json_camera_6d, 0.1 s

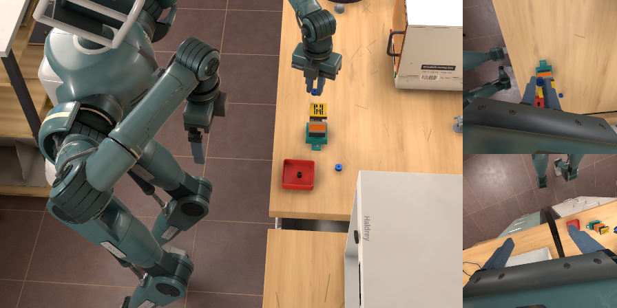R -49 -39 1388, 4 61 80, 20 -79 59, 110. L 208 -163 1762, 5 61 79, 90 32 -30, 16. Base. Camera 1448, -4 -61 -79
{"right": {"position": [-0.049, -0.039, 1.388], "rotation": [-0.979, -0.133, 0.154, 0.199, -0.785, 0.587], "gripper": 0.110}, "left": {"position": [0.208, -0.163, 1.762], "rotation": [0.440, -0.725, 0.530, 0.897, 0.324, -0.301], "gripper": 0.016}, "base": [0.000, 0.000, 0.000]}

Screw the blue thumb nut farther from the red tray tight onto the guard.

{"right": {"position": [-0.049, -0.039, 1.388], "rotation": [-0.979, -0.132, 0.155, 0.199, -0.785, 0.586], "gripper": 0.110}, "left": {"position": [0.203, -0.157, 1.742], "rotation": [0.115, -0.793, 0.599, 0.992, 0.064, -0.107], "gripper": 0.000}, "base": [0.000, 0.000, 0.000]}
